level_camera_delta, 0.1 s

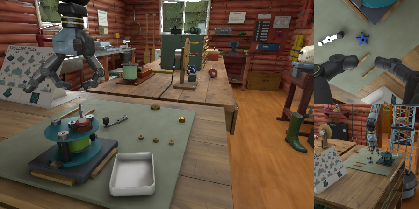R -249 165 571, -7 100 -2, -91 -7 -40, 29, tips 0 -27 158, 30 124 158, 0 25 160, -30 124 157. Camera 1223, 0 35 93, 100 -1 0

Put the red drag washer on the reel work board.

R507483485500533499501t500500500i500502499m500501500r500500500
